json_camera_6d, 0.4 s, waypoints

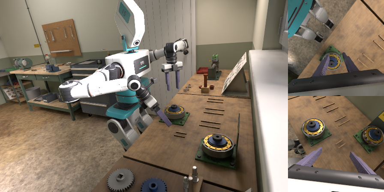R 102 117 895, 57 69 45, 33 32 -89, 119. L 194 -55 1128, 12 93 36, 94 -22 26, 56. Base. Camera 1363, -12 -92 -36
{"right": {"position": [0.102, 0.117, 0.895], "rotation": [0.754, -0.656, 0.045, 0.328, 0.316, -0.890], "gripper": 0.119}, "left": {"position": [0.194, -0.055, 1.128], "rotation": [-0.322, -0.306, 0.896, 0.939, -0.220, 0.263], "gripper": 0.056}, "base": [0.000, 0.000, 0.000]}

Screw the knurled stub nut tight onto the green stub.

{"right": {"position": [0.102, 0.117, 0.895], "rotation": [0.754, -0.655, 0.045, 0.327, 0.315, -0.891], "gripper": 0.119}, "left": {"position": [0.195, -0.063, 1.136], "rotation": [-0.357, -0.309, 0.882, 0.927, -0.232, 0.294], "gripper": 0.056}, "base": [0.000, 0.000, 0.000]}
